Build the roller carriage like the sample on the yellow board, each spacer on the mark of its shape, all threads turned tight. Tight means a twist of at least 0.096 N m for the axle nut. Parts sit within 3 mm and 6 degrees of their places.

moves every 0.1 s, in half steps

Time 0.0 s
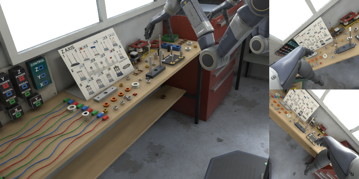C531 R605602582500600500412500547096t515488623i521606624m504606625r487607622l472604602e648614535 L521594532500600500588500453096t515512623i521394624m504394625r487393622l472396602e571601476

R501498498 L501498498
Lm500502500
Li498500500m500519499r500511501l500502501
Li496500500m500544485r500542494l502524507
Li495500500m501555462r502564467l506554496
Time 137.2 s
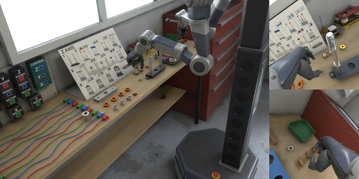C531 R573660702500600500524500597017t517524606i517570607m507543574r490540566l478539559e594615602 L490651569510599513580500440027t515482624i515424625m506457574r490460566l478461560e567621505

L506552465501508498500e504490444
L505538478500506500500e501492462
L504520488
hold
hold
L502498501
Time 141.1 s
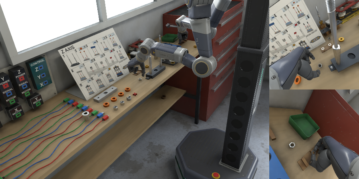C531 R574670703500600500524500597004t518532606i518560608m507543568r490540561l479540555e595615603 L491658565511599513578499437027t515482624i515424625m506457574r490460566l478461560e567620497

R495484484
R489466468m500500497r500501498l500501498
R479454444500498500500
R471450425e526512457
R466454411500498500500m500501499r500501499e534512459
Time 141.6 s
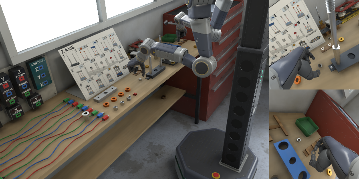C531 R568660689500600501523500597004t518532607i518560608m507543565r490541558l478541553e600618596 L491658565511599513578499437027t515482624i515424625m506457574r490460566l478461560e567620497

R463458405500496500500e539510466
R461462404
R461466404498498499500
R460468401498496499500
R460472401
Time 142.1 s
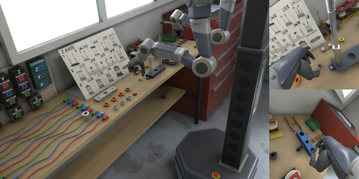C531 R557650662500600501520499598005t518532607i518560608m507544564r490542558l478541552e611620589 L491658565511599513578499437027t515482624i515424625m506457574r490460566l478461560e567620497

R464482408498498499500
R469492419498498499500
R475500438
R482508455497498501500
R492506476
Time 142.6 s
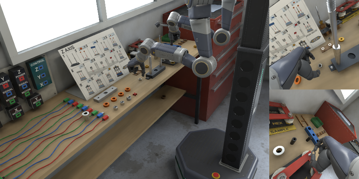C531 R549649644500600500518500598005t518532607i518560608m507544564r490542558l478541552e614620587 L491658565511599513578499437027t515482624i515424625m506457574r490460566l478461560e567620497

hold
hold
hold
hold
R504506500
R506512501
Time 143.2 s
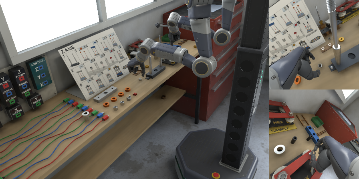C531 R550650644500600500518500598005t518532607i518560608m507544564r490542558l478541552e615620587 L491658565511599513578499437027t515482624i515424625m506457574r490460566l478461560e567620497

R505512503
R504510502
R502510501
R503510499
R503510499
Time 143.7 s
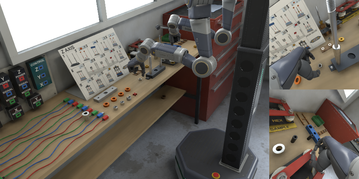C531 R550654645500600500518500598005t518532607i518560608m507544564r490542558l478541552e616621588 L491658565511599513578499437027t515482624i515424625m506457574r490460566l478461560e567620497

R501508498
R503504499
hold
hold
R501502498
R503506499
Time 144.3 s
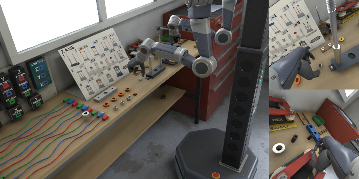C531 R550655645500600500518500598005t518532607i518560608m507544564r490542558l478541552e617621588 L491658565511599513578499437027t515482624i515424625m506457574r490460566l478461560e567620497

R503508499
R503506499
hold
hold
R503500499i500496499
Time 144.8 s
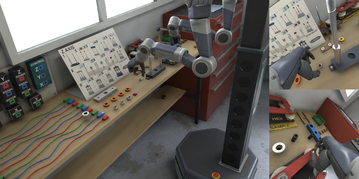C531 R550656645500600500518500598005t518532607i518560608m507544564r490542558l478541552e617621588 L491658565511599513578499437027t515482624i515424625m506457574r490460566l478461560e567620497

Rt500501500i500499500
Rt500499500i500501500
Rt500497500i500502499
Rt500496500i500504499
Rt499493500i499508500m500500502r500500502l500500502
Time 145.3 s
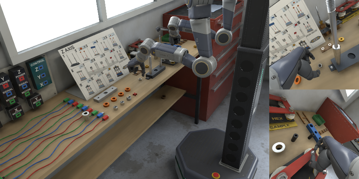C531 R550656644500600500518500598010t518529607i518563607m507544564r490542558l478541552e617621588 L491658565511599513578499437027t515482624i515424625m506457574r490460566l478461560e567620497

Ri499507500m500499506r500499504l500500503
Rm500500506l500500503
R501500498m500500506r500500504l500500503
Rm499500504r500501503l501498503
Rr500500502l501498503
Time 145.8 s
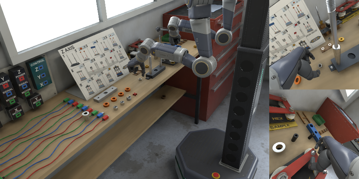C531 R550656644500600500518500598017t517524606i517569608m506544573r490541564l479539558e617621588 L491658565511599513578499437027t515482624i515424625m506457574r490460566l478461560e567620497

Rm500500502r500500502l501499503
R502498501
R502480501r500499501l500500501
R504462504500502500500r500499501
R515464523501512503500
R528476550503522504500
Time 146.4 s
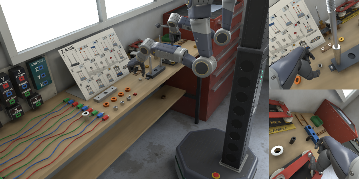C531 R551650647499600500522500598017t517524606i517569608m506544574r490540566l479539560e615621588 L491658565511599513578499437027t515482624i515424625m506457574r490460566l478461560e567620497

R541488574502532505500e462492492
R547498589502540505500
R549508594504542506500
R551514595504542506500
R549518594504542504500
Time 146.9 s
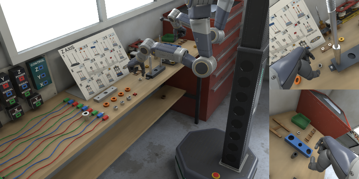C531 R563651671495600503555501584017t517524606i517569608m506544574r490540566l479539560e602618589 L491658565511599513578499437027t515482624i515424625m506457574r490460566l478461560e567620497

R549518594506542505500
R550518592506542505500
R548520591507542504500
R547520593507542504500
R546520591507542504500
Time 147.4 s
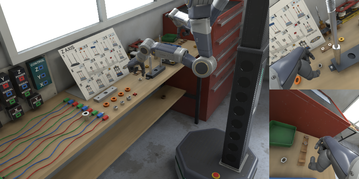C531 R576656697493599510584500555017t517524606i517569608m506544574r490540566l479539560e586610603 L491658565511599513578499437027t515482624i515424625m506457574r490460566l478461560e567620497

R542518582508538502500
R537516573508532502500
R529510557505526503500
R522506540504518502500
R512502520503510499500
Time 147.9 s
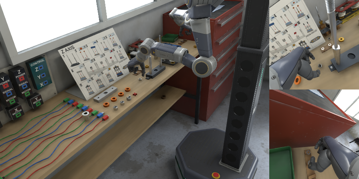C531 R585661716495599516596500529017t517524606i517569608m506544574r490540566l479539560e582602623 L491658565511599513578499437027t515482624i515424625m506457574r490460566l478461560e567620496

hold
R501498498
hold
hold
hold
R499500497
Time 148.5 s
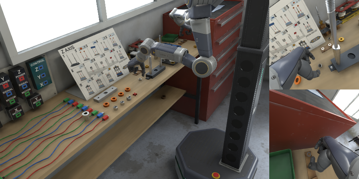C531 R586661717496599517596499528017t517524606i517569608m506544574r490540566l479539560e582601624 L491658565511599513578499437027t515482624i515424625m506457574r490460566l478461560e567620496

hold
hold
hold
R502516501
R504532504
R504536506
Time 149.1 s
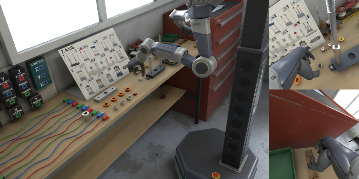C531 R586665717496599517596499528017t517524606i517569608m506544574r490540566l479539560e583602626 L491658565511599513578499437027t515482624i515424625m506457574r490460566l478461560e567620496

R502534505
R501524503
R499512502
R500504500
hold
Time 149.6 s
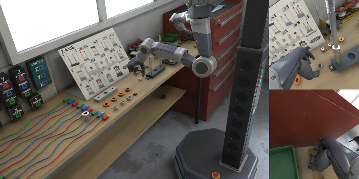C531 R586671718496599517596499528017t517524606i517569608m506544574r490540566l479539560e584601629 L491658565511599513578499437027t515482624i515424625m506457574r490460566l478461560e567620496

hold
Rt500505500i500495500
R503498499
R502498501i500495500
Ri501495500
Rt500502500i500495500
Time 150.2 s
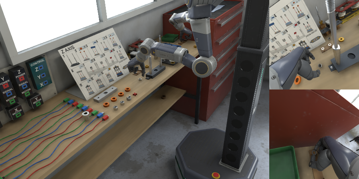C531 R586671719496599517596499528009t517529607i518563608m507544574r490540566l479539560e584601629 L491658565511599513578499437027t515482624i515424625m506457574r490460566l478461560e567620496

Ri500495500
Rt500503500i500495500
Rt500500499i500499499
Rt501503498i501497498m500500497r500500497l500500498
Rl501500497
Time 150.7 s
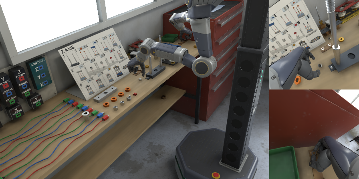C531 R586670719496599517596499528007t517530606i518560608m507544574r490540565l479539559e584601629 L491658565511599513578499437027t515482624i515424625m506457574r490460566l478461560e567620496

Ri501496499m500500497r500500497
Rt500501500i500497499m500500497r500500497l501500497
Rm500500497
Rt499502499i500496498m500500497r500501498
Rm500500497r500501498l500501498
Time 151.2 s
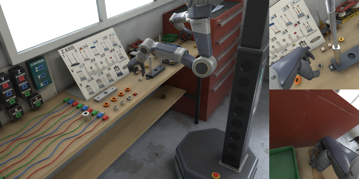C531 R586670719496598517596499528005t518532606i518560608m507544568r491540561l479539555e584601629 L491658565511599513578499437027t515482624i515424625m506457574r490460566l478461560e567620497

R497492487500496500500m500500497e490504479
R491476469500488500500t500502499r499501498e485516450
R482462446500480500500t500502499i501495498m500501498l500501499
R477456426500474500500r499501498l500501499
R473460412500468500500
